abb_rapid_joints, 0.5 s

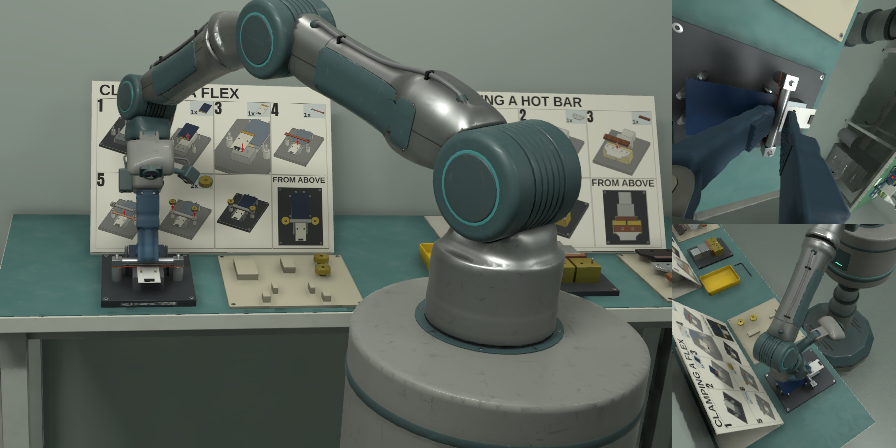R joints -27 72 49 12 80 -64, 587 345 57, -42 2 -91, -91 6 42, 14. Torso joints 286. Camera -1053 498 727, 90 -25 -34, -24 -97 7
MoveAbsJ [-27.2,72.3,49.2,12.3,80.4,-63.8], vmax, fine, tool0;
g_MoveTo 14.1;
Set_torso [285.7];

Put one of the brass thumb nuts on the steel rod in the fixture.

MoveAbsJ [-27.2,71.4,49.2,12.2,81.4,-63.6], vmax, fine, tool0;
